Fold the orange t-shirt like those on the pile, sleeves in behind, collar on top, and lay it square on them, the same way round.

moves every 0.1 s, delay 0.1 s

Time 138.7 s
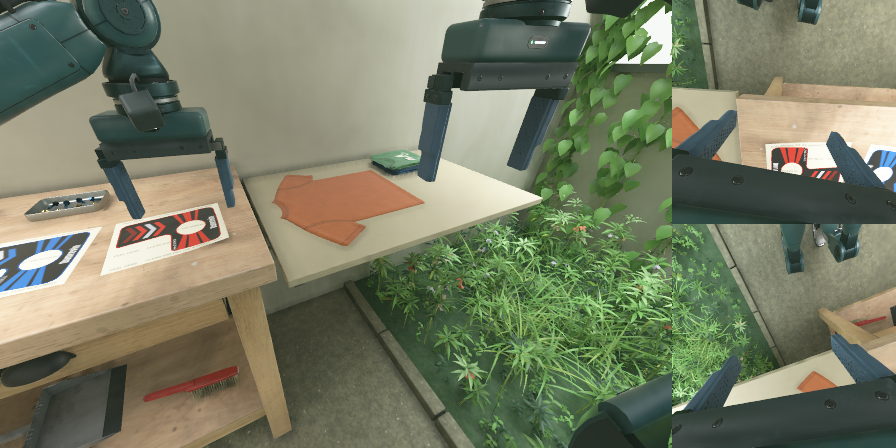C533 R538528316500600500404500473110e601509295 L445549330499600499404499473110e401526279 E484533

hold
E500510
E500535
E500569
E500597
E499611
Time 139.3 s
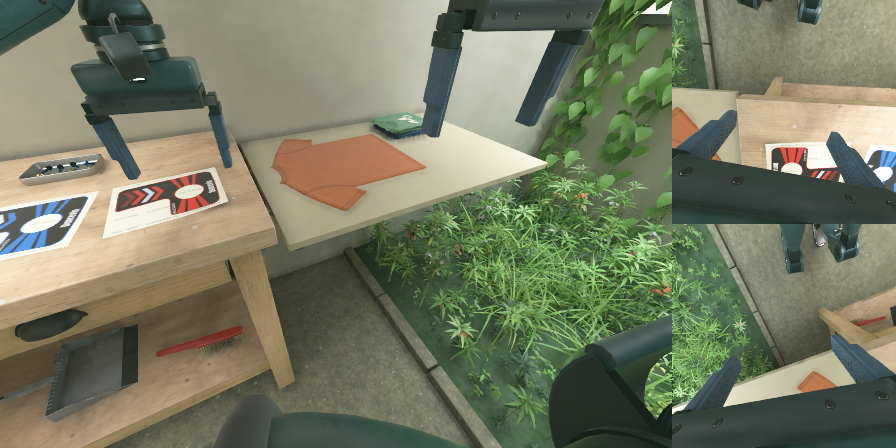C543 R538525318500600500404500473110e601505296 L445545331499600499404499473110e401522280 E484543

E499604
E500578
hold
hold
hold
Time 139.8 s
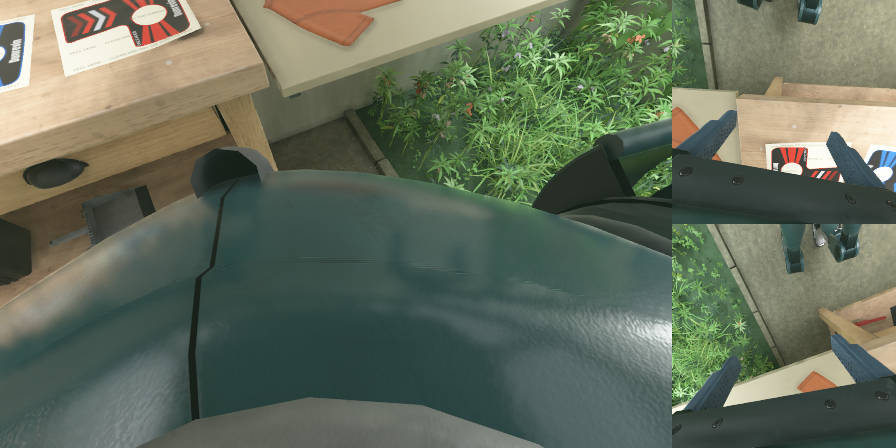C568 R538516323500600500404500473110e600496302 L445536336499600499404499473110e400513285 E484568

hold
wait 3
R501504500498497499500e500498498
R501509501496493498500e499498499
R501513501495490497500e498499502
R502515501494489496500e497500503
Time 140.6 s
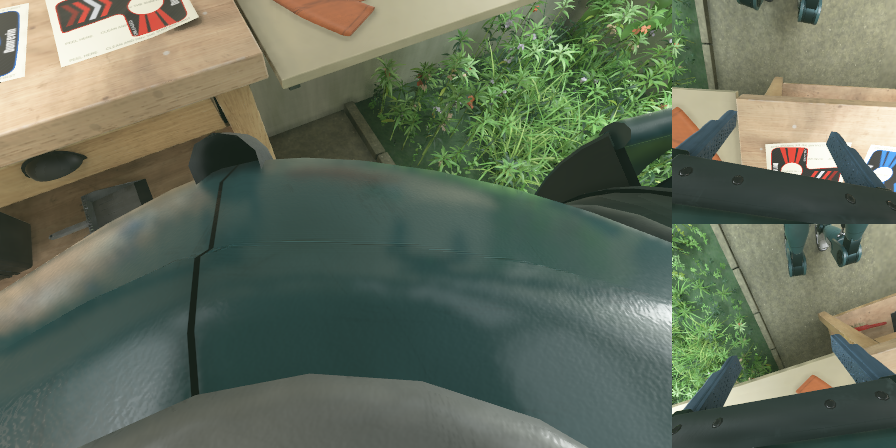C569 R538518324502600496406501466110e600496302 L445536337499600499404499473110e400513286 E484569

R503516502494488495500e496501504
R503517502493487495500e495501505
R503518502493486495500e495499505
R503518502493486495500e494499505
R503518502493486495500e493499505
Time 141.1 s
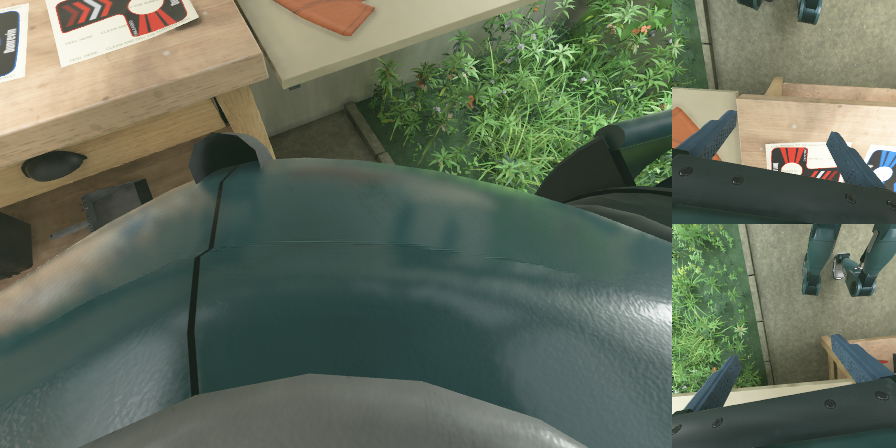C569 R539526325512598486415503447110e598496304 L445536337499600499404499473110e400513285 E484569

R503518503493487495500e493500505
R503516502493488496500e493499505
R503515502494489496500e493499505
R502513502495490496500e494499505
R501510502496492497500e494500505
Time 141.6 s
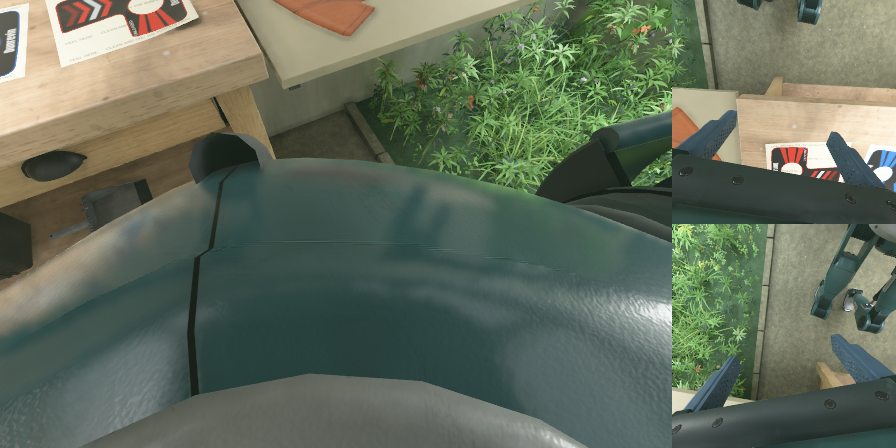C569 R541535326525594478431501428110e595495307 L445536337499600499404499473110e401513286 E484569

R501505501497495499500e497500502
hold
R500500500
hold
E500498
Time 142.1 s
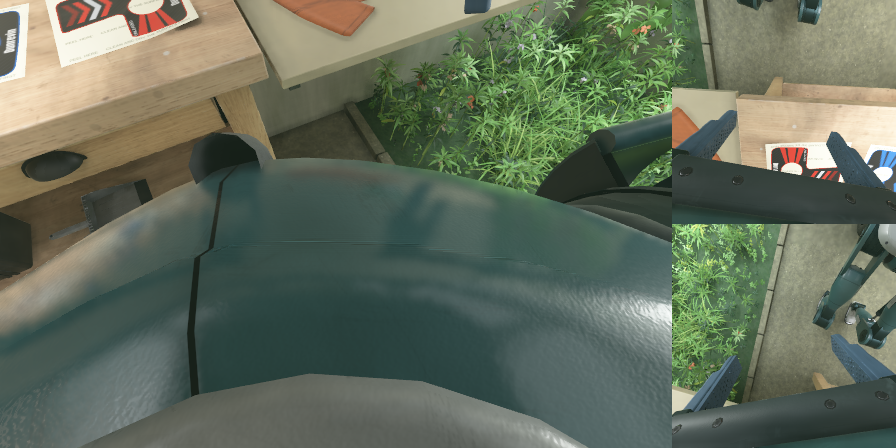C569 R541538327529593476437499422110e593495308 L445536337499600499404499473110e401513286 E484569

E500482
E501452
E502420
E503398
E503397
E503417
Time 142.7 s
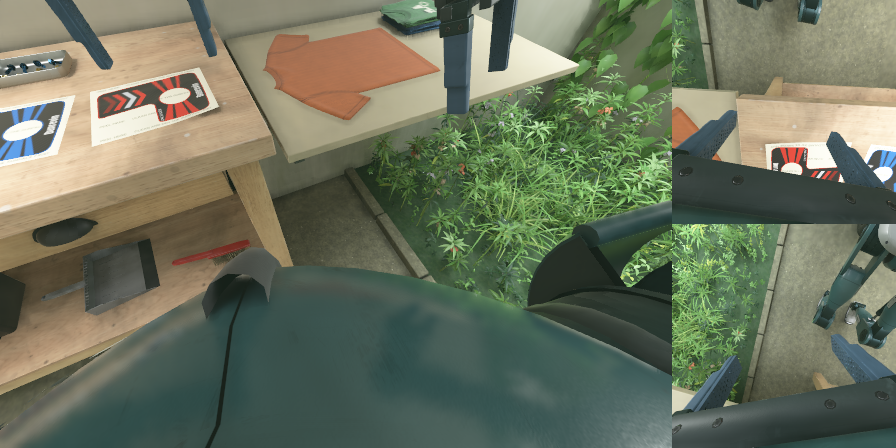C553 R542543322528593476436499423110e594500303 L446541333499600499404499473110e401518282 E484553

E502449
hold
hold
hold
hold
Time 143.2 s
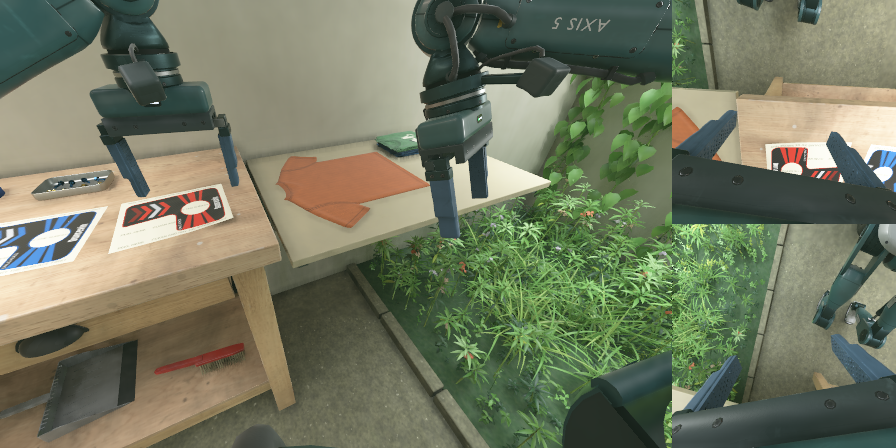C536 R543550319528593475435499424110e595507299 L447548331499600499403499475110e402525281 E485536

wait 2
B501499500
B503496501
B508491503
B513484505
B518478506
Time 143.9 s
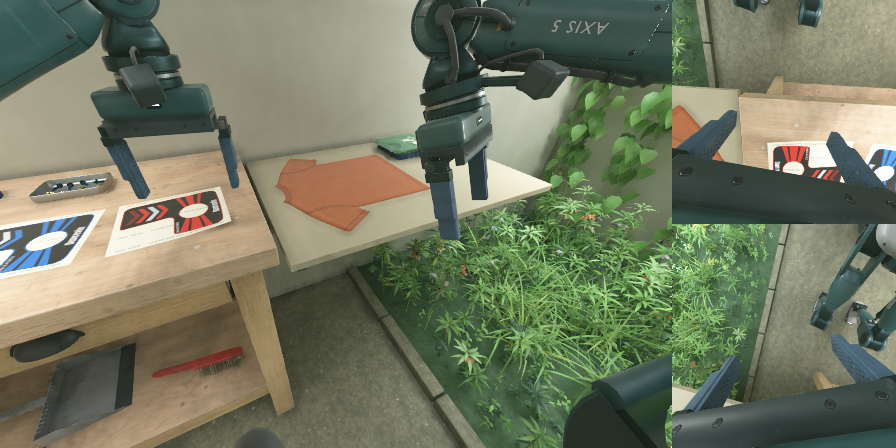C536 R543550319528593475435500424110e594507299 L447547331499600500403499475110e401525281 E485536

B522474508
B525471509
B527468510
B529465510
B530464510
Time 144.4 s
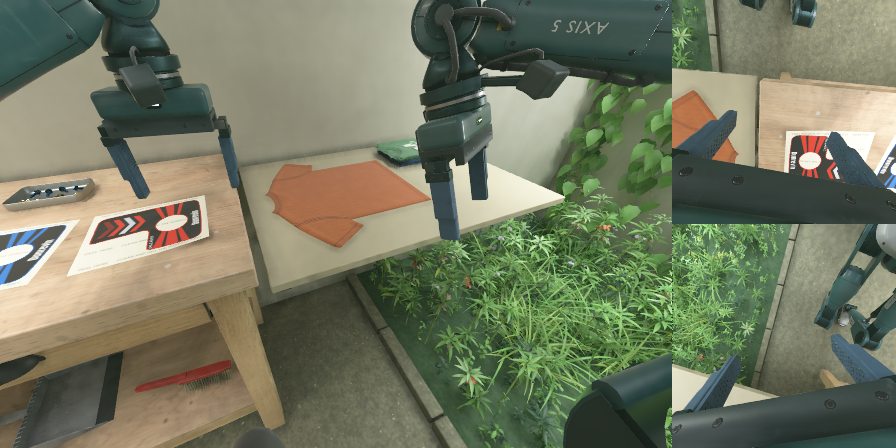C536 R543550319528593475435500424110e595507300 L447548331499600499403499475110e402525281 E485536

B530465510
B528467510
B526469510
B523472509
B520477507
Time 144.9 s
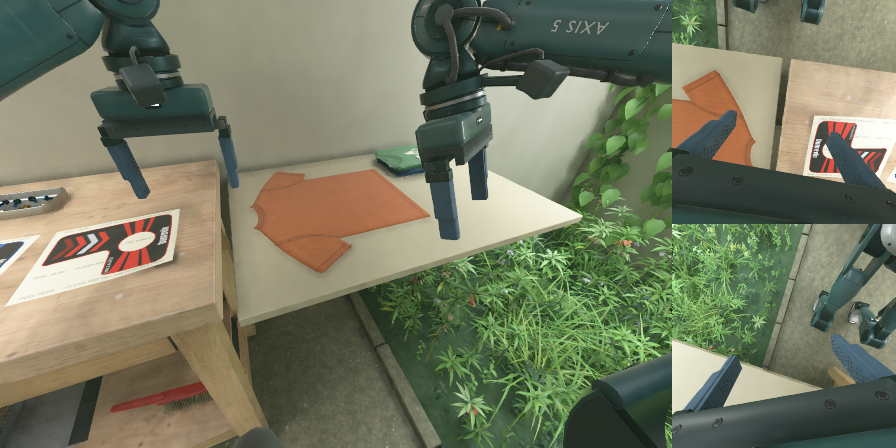C536 R543550319528593475435499424110e594507299 L447548331499600499403499475110e401525281 E485536

B516482505
B511487504
B505493502
hold
B500500500
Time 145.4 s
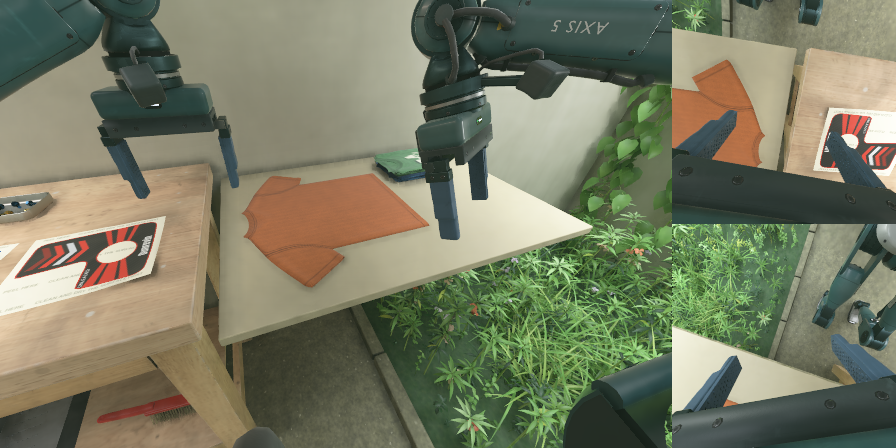C536 R543550319528593475435499424110e594507299 L447548331499600499403499475110e401525281 E485536

B501499501
B502498501
B503497501
B503496501
B504495501
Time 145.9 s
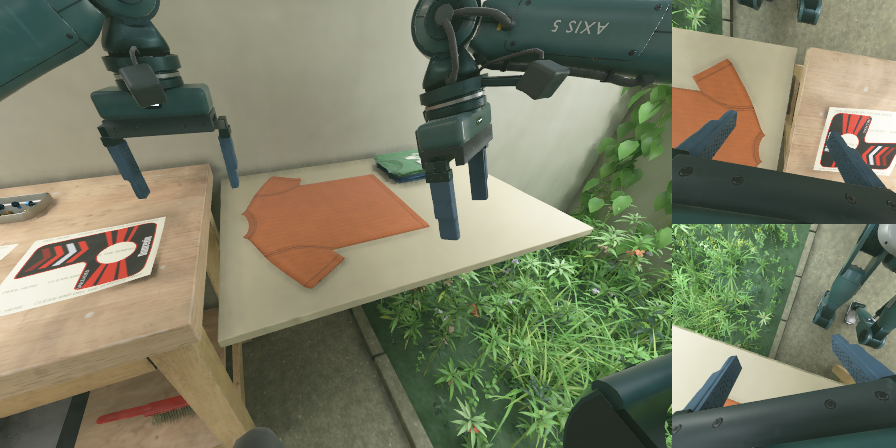C536 R543550319528593475435499424110e594507299 L447548331499600499403499475110e402525281 E485536

B504495501
B505495501
B505494502
B505494502
B505493502
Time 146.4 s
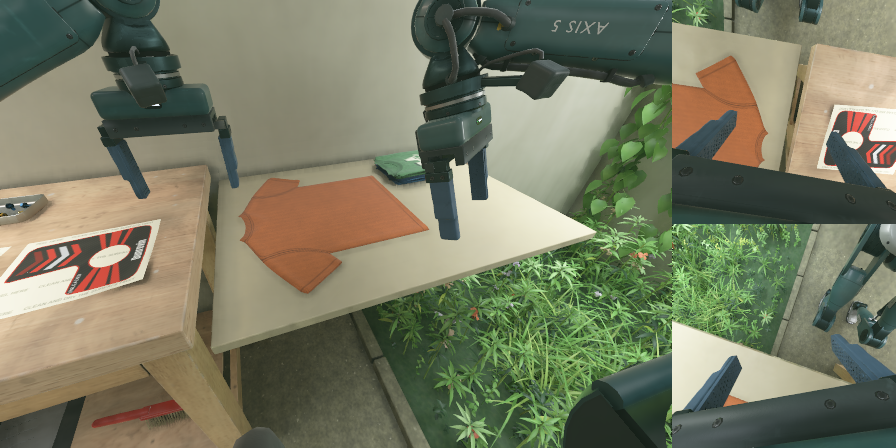C536 R543550319528593475435499424110e594507299 L447548331499600499403499475110e401525281 E485536

B506493502
B507492502
B507492502
B507492503
B506492503
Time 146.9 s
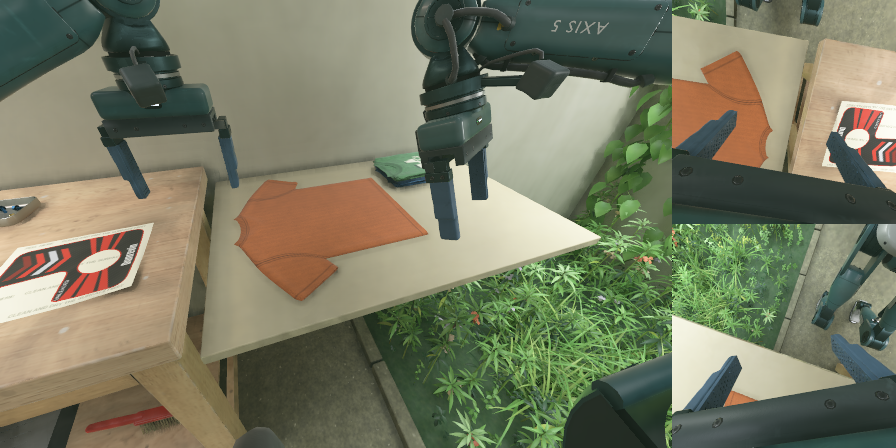C536 R543550319528593475435499424110e594507299 L447548331499600499403499475110e401525281 E485536

B507492503
B507492502
B507492502
B507492502
B507492503
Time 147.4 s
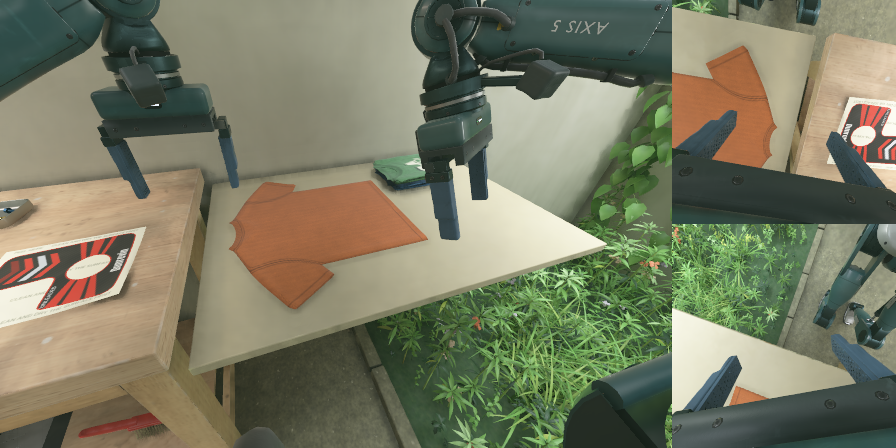C536 R543550319528593475435499424110e594507299 L447548331499600499403499475110e401525281 E485536

B506492503
B506492502
B506493502
B506493502
B505494502
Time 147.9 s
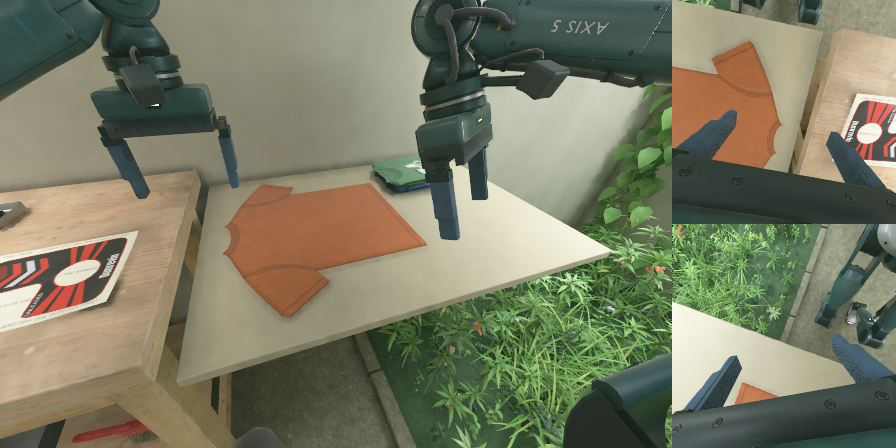C536 R543550319528593475435499424110e594507299 L447548331499600499403499475110e401525281 E485536

B505494501
B504495501
B504495502
B503496502
B503497501
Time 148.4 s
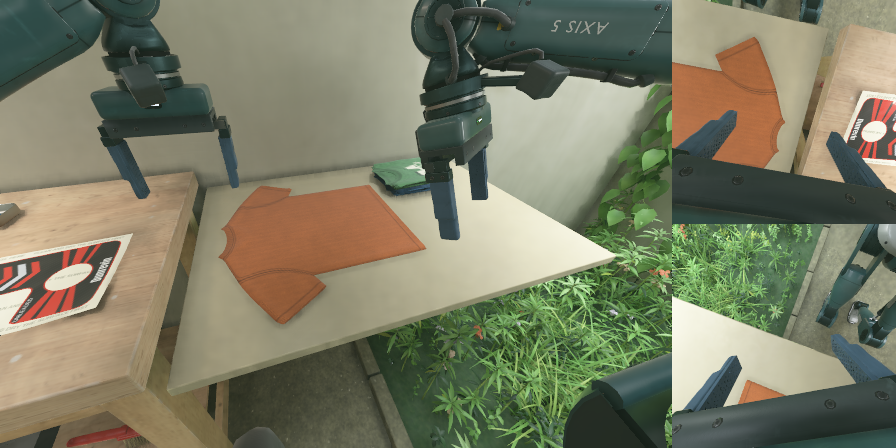C536 R543550319528593475435499424110e595507299 L447548331499600499403499475110e402525281 E485536

B502497500
hold
B501499501
hold
hold
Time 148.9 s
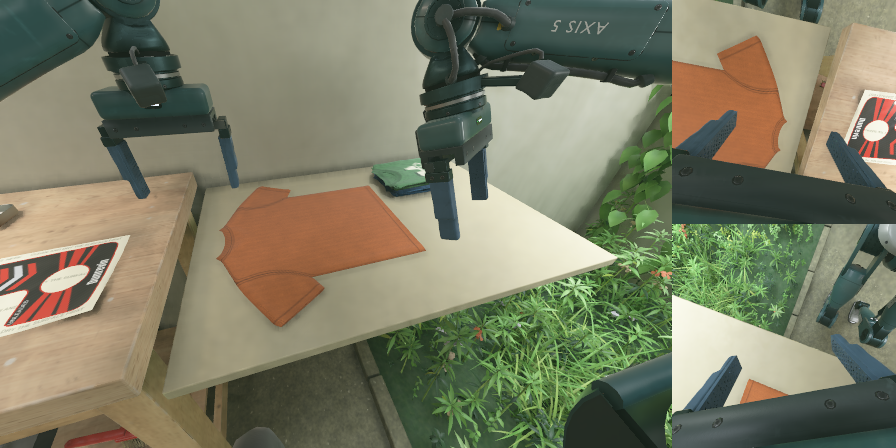C536 R543550319528593475435499424110e595507299 L447548331499600499403499475110e402525281 E485536

hold
hold
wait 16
R500503503501504500496 L502503499500503500497
R500506505502509500493 L505506498500506500493e498499498
R500508507502511499500 L506508497500508500500e498497498
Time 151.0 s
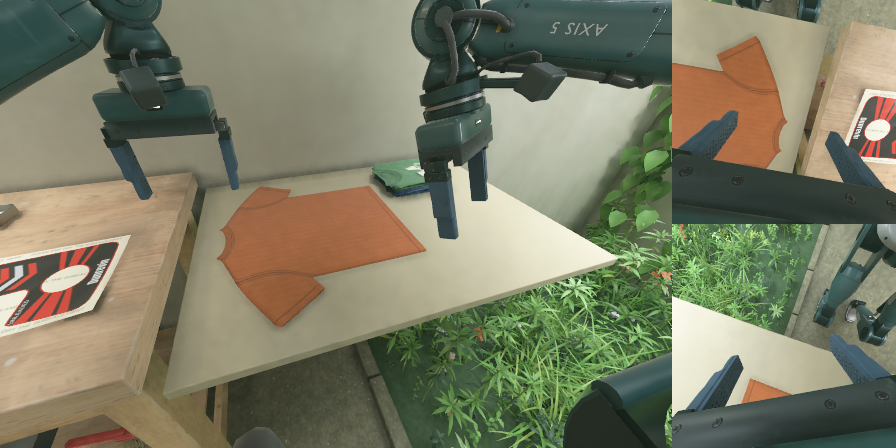C536 R543551320527593475430501428103e595507300 L448549331499600499402499479103e401525281 E485536

R500508507502512499496 L506508496500509500497e498497498
R500509508503513500500 L506509496500510500500e498498498
R501510508504514500497 L507510497500510500497e499493497
R501510509503514499500 L508510497500510500500e498491495
R499510509503515499496 L508510496500511500496e498493496
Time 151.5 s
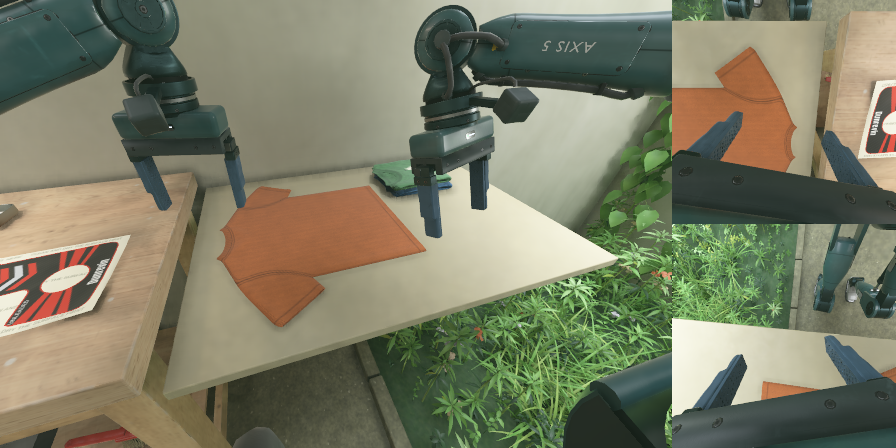C536 R544555324522594474416504446096e595509300 L451553329499600499400499495097e400523280 E485536

R499511509503515499500 L508511495500512500500e499494497
R500511510504516500497 L508512495500512500497e499495497
R501511511504517500500 L508512495500512500500e500499499
R500511511504517499496 L508512496500512500497
R500512511504517499500 L509513496500512500500
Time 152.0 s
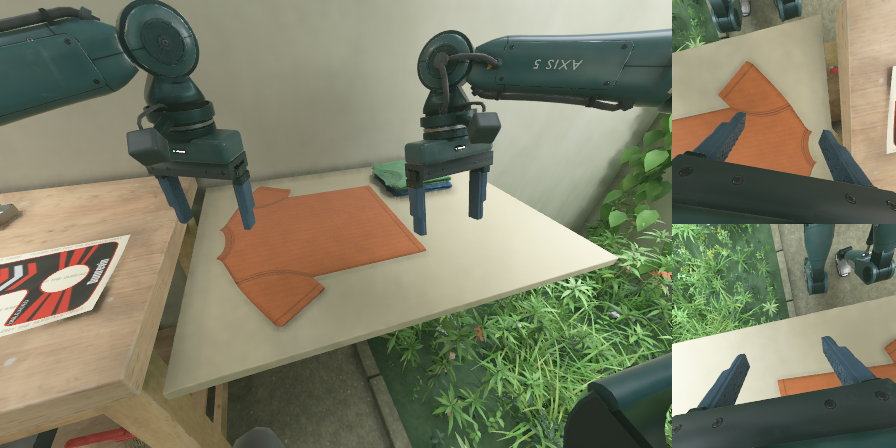C536 R544561329515595474404508473085e596510300 L455559326499600500402499517087e400520278 E485536

R500513511504517499497 L509513496500513499496
R500513511504518499500 L510513495500513499500
R500512512504519499496e501500500 L509513495500513500497
R500512512504519500500 L509513495500514500500
R500512512505518500496 L510513495500514500497
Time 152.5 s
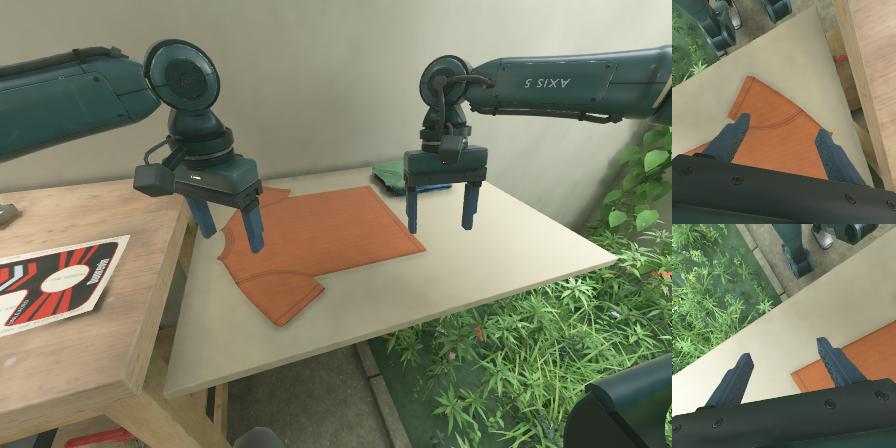C536 R544568335509597477401511508078e597512301 L460567324499600500409500541080e400524280 E485536

R500513512504518499500 L510513495500513500500
R500513512504518499497 L509513495500513500496
R500513512504518499500 L509513495500513500500
R501512512504518499496e503509502 L509513495500513500497
R501512512504518499500e503510503 L509513495500513500500
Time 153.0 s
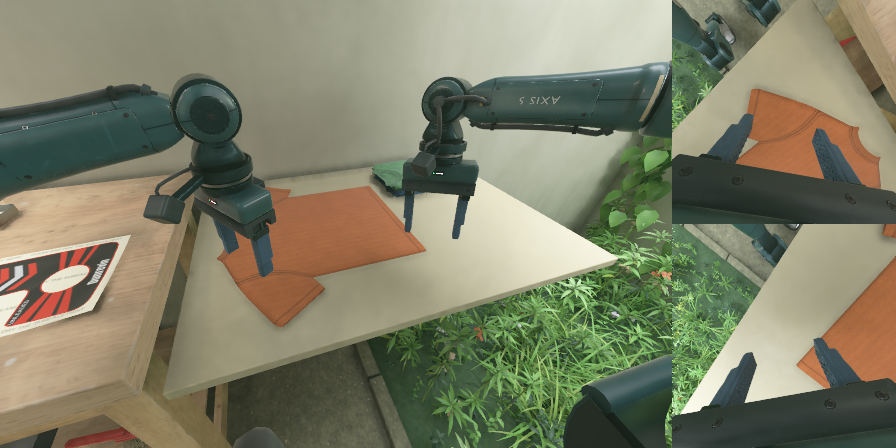C536 R544575342504598482410511542067e597514302 L465574321499600500422500562070e402528282 E485536

R500513512504518500497e503510503 L509513495500513500497
R500512512505518500500e502507502 L509513495500513500500
R501512512504517499496 L509513495500513500496
R501511511504517499500 L509512496500512500500
R500511511504516499497 L508512496500512500497
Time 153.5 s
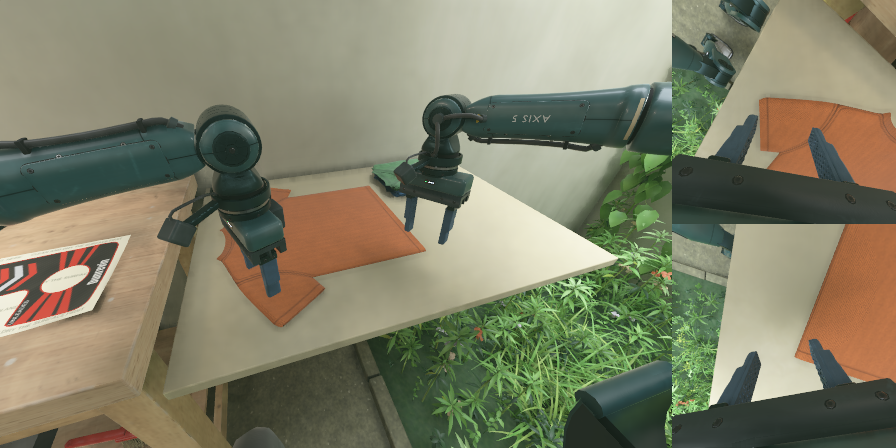C536 R544582349500599489429508570060e598518304 L470581318499600500440500580063e404532284 E485536

R500511511504515500500 L508511495500512500500
R500510510503515500496 L508510496500511499497
R501510509503515499500 L508510497500510499500e503502502
R501509509503514499497e500506502 L507510496500510500496
R501509509503513500500e501510503 L506509496501510500500
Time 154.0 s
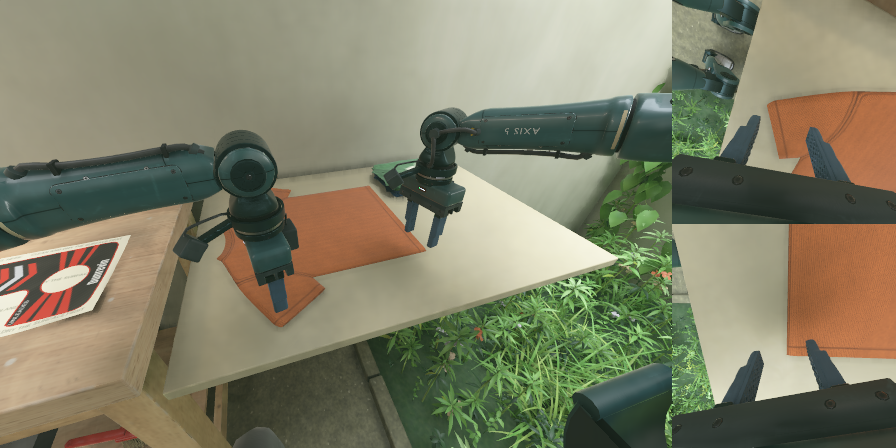C536 R544587354500600495452504588050e597520305 L475587316500600500457500590053e406535286 E485536

R501508509503512500496e502511503 L506509496500509500497
R500507508503511499500 L506508497500508500500
R500507506503510499500 L505507498500507500500
R500504504502506500500 L503505499500504500500
hold
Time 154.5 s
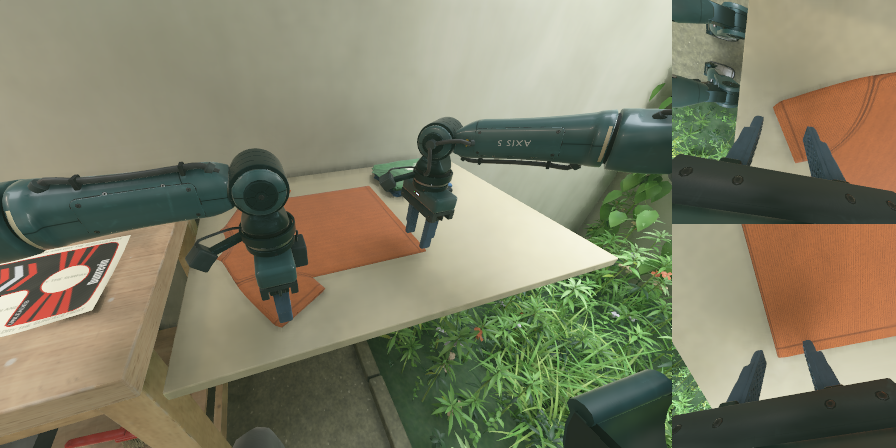C536 R545591358500600500472500596046e597524306 L477591314500600500472500596050e407537287 E485536

R501500500
hold
R500501500
R500504500 L499503500
R500507500 L499507499
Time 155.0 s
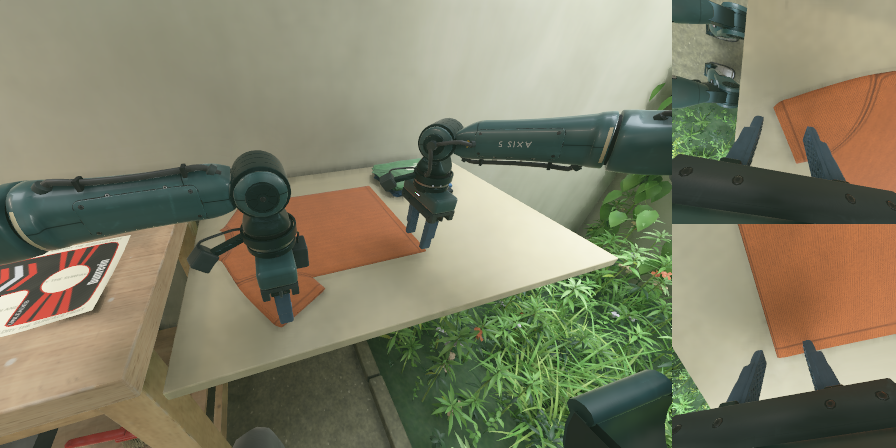C536 R545592358500600500472500596046e597524306 L477592314500600500472500596050e407537287 E485536

R501510499 L499511499
R501511499 L498512499
R501512499 L498512499
R500512499 L499511499
R500511500 L499510500
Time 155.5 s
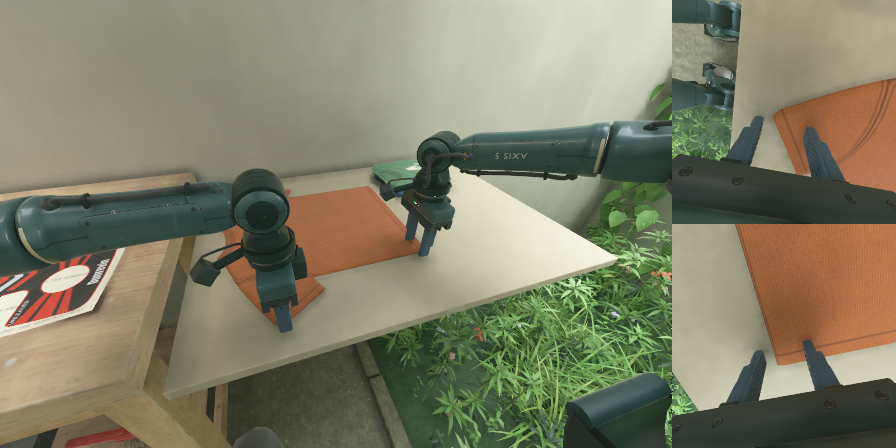C536 R545598358500600500472500596046e597527307 L477598314500600500472500596050e407541287 E485536

R501508500 L499509500
R501506499
L500502500
R501506500
hold
hold
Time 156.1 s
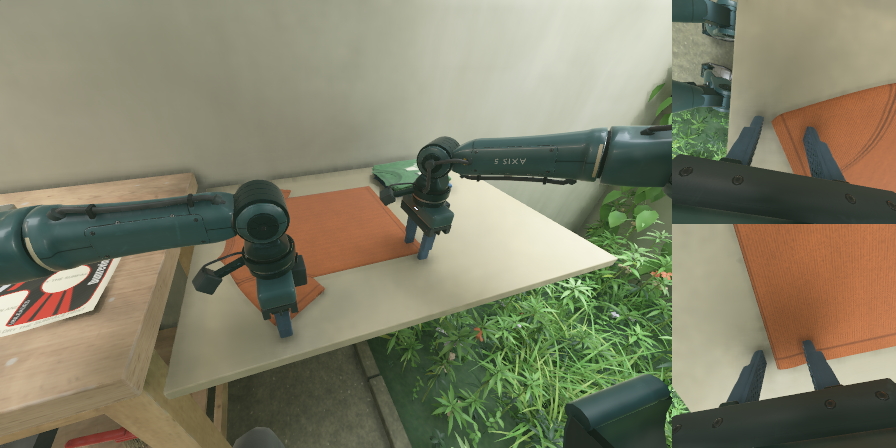C536 R545599359500600502472498596046e598527307 L476600314500600500472500596050e406542287 E485536

R501505499 L500502501
R501503500498500499493 L500503501500500500492
R500503502 L499503503
R499503504499500500488 L498502505499500500486
R499503504499500500500 L498502505
R499503503499500500490 L499503503499500500490
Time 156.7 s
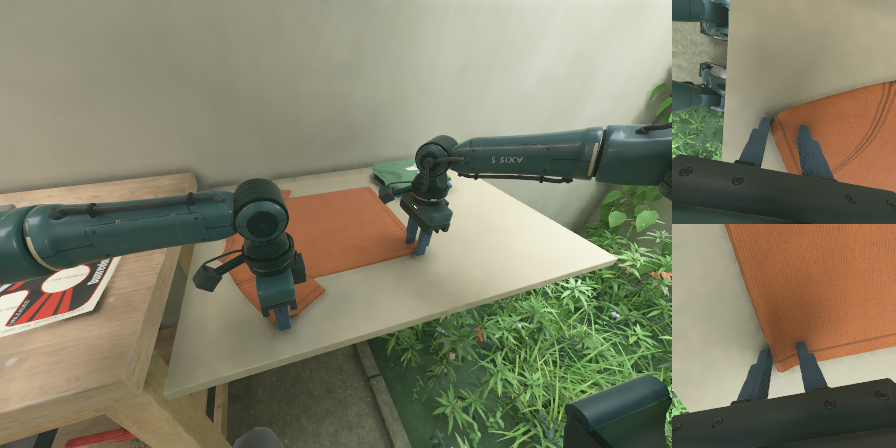C536 R545599360500600501472499596030e597527308 L476600315500600500472500596033e406542287 E485536

R499503503499500500490 L499503504
R500503502499500500490 L499502503499500500490
R500503503 L499503504500500500490
R500504503499500499496 L499503503500500500492
R500504504 L499503504500500500495
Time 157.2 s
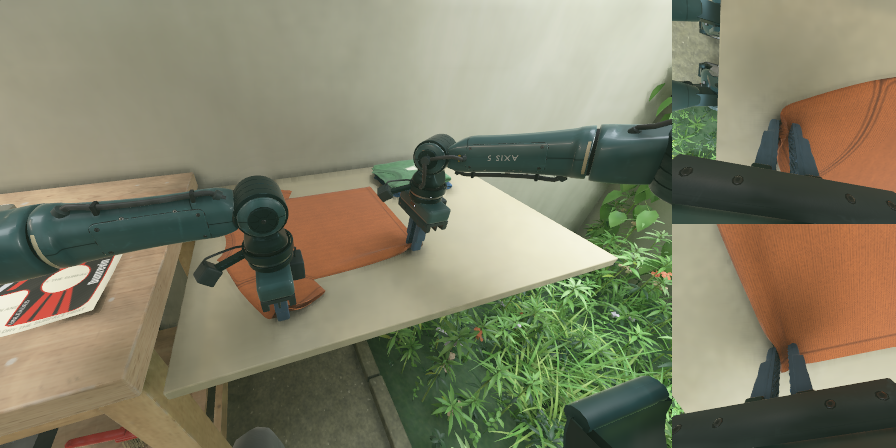C536 R545599361500600501472499596008e596527309 L475600317500600501472499596009e407542287 E485536

R499504503499500500495 L499503504499500500495
hold
R500504502 L499503502
hold
hold
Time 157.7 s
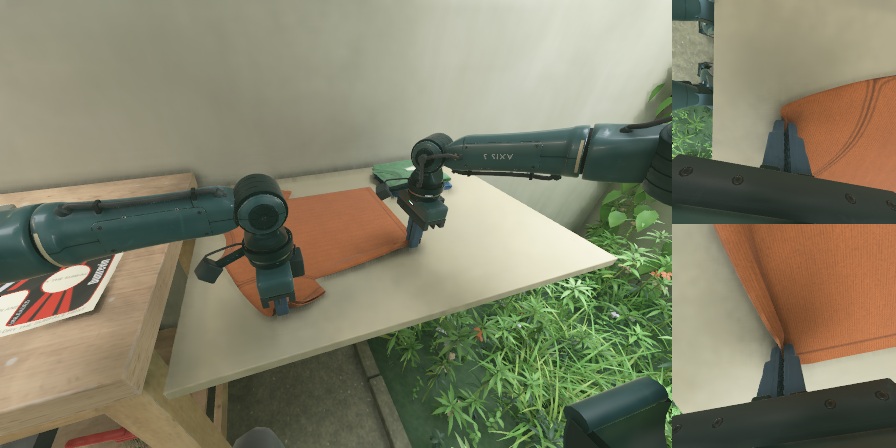C536 R544599363500600500472500596003e594527310 L475600319500600500472500596003e407542287 E485536

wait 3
R501499500 L500499501
R501496499 L500495499
R501494498 L501493497
R501493497 L501493495
R501495495 L502496494
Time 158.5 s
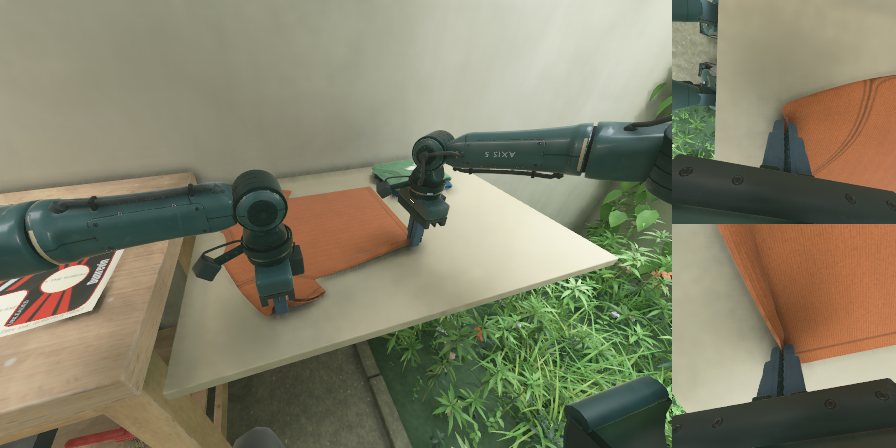C536 R544597362500600500472500596003e595527309 L475598317500600500472500596003e407541287 E485536

R502498493 L503498492
R503499490 L504498489
R504499487 L504499487
R505499483e510496491 L505499483
R506500481 L506499480e498497499
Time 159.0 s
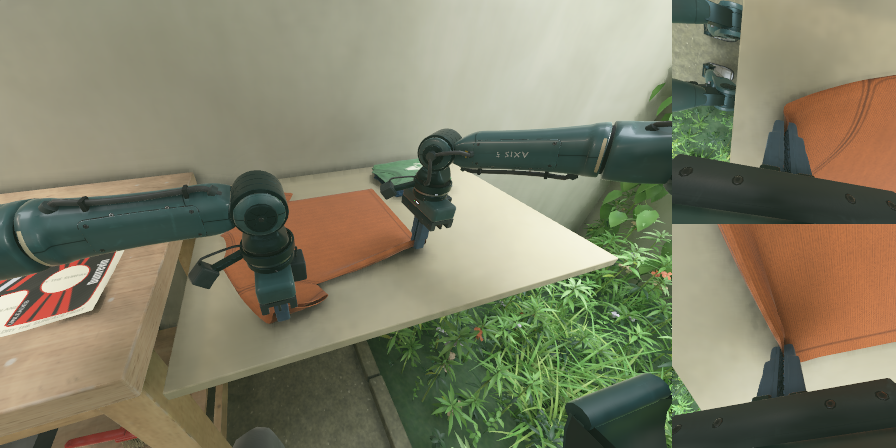C536 R546596357500600500472500596003e598526306 L477597313500600500472500596003e406541287 E485536

R507500477 L507499478e501494500
R508500474e519509486 L507500476
R508499472e521513484 L508500472
R510500470 L509500470
R510500468 L510500468499501500500
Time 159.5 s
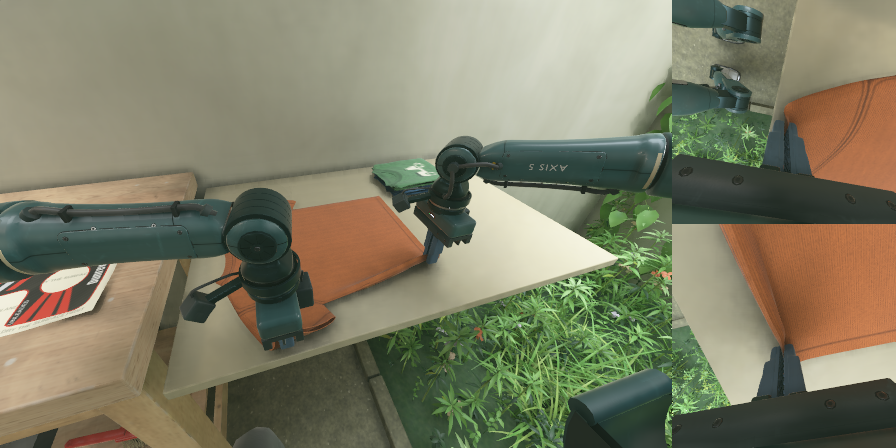C536 R549596344500600500472500596003e607528299 L480597300500600500471500596003e406539287 E485536

R509499468 L510500469
R506500480 L506500480
R502500493
hold
L500500500
